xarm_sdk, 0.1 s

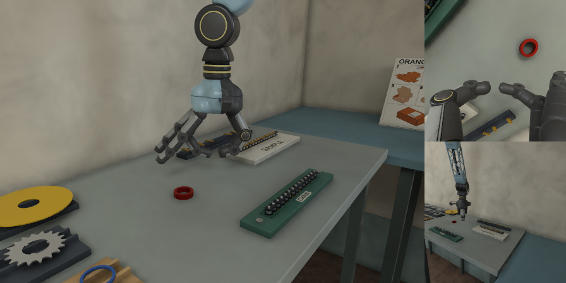R 667 30 917, 1 2 -100, 63 78 3, 15, tips 0 -21 158, 30 120 161, 0 17 159, -30 125 157. Camera 221 524 1159, 65 -70 -30, -74 -68 0
arm.set_servo_cartesian([667.4, 29.7, 917.1, 178.4, -0.2, 141.1])
arm.set_gripper_position(81)
arm.move_thumb(0.0, -20.9, 157.7)
arm.move_index(30.3, 119.8, 161.3)
arm.move_middle(0.0, 17.0, 159.5)
arm.move_ring(-30.3, 124.8, 156.9)

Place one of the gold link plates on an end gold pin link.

arm.set_servo_cartesian([726.5, 10.1, 916.9, 178.7, 0.0, 155.6])
arm.set_gripper_position(77)
arm.move_thumb(0.0, -20.1, 157.6)
arm.move_index(30.3, 124.5, 157.6)
arm.move_middle(0.0, 15.4, 159.2)
arm.move_ring(-30.3, 125.0, 157.3)
